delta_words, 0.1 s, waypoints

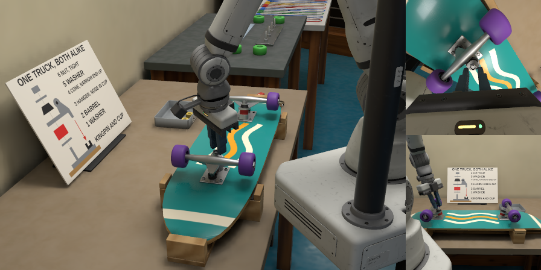R 21 523 1048, 7 97 25, -58 -17 80, 18. Base. Camera 1489, -1 43 90, 100 3 0

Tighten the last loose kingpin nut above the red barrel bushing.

R left 5 away 3 tipnear 3 ccw 45 tipright 12 B501500500
